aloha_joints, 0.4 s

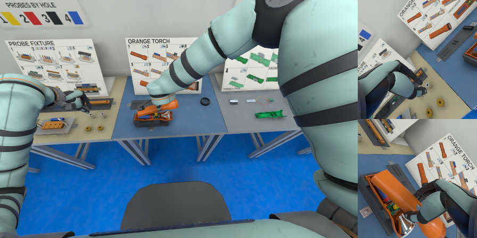R joints 127 19 -123 97 -125 45 -83, 501 64 920, -1 0 -100, 97 25 -1, 33, tips 13 16 104, 19 61 105, 3 62 105. L joints 24 49 7 124 86 -121 68, 465 340 968, 0 0 -100, -100 0 0, 2, tips 13 -29 105, 13 -50 106, 5 -37 62. Torso joints 236. Base. Head -4 48. Camera 140 -3 1348, 56 -5 -83, -7 -100 1
[0.418, 0.854, 0.127, 2.165, 1.506, -2.111, 1.181, 0.02, 0.013, -0.029, 0.105, 0.013, -0.050, 0.106, 0.005, -0.037, 0.062, 2.215, 0.331, -2.148, 1.691, -2.176, 0.786, -1.453, 0.40, 0.013, 0.016, 0.104, 0.019, 0.061, 0.105, 0.003, 0.062, 0.105, 0.236, 0.000, 0.000, 0.000, -0.066, 0.844]

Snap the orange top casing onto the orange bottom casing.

[0.418, 0.850, 0.123, 2.164, 1.501, -2.110, 1.180, 0.02, 0.013, -0.029, 0.105, 0.013, -0.050, 0.106, 0.005, -0.036, 0.062, 2.175, 0.176, -2.105, 1.561, -2.122, 0.997, -1.359, 0.22, 0.015, 0.041, 0.097, 0.017, 0.045, 0.101, 0.003, 0.053, 0.102, 0.237, 0.000, 0.000, 0.000, -0.066, 0.844]
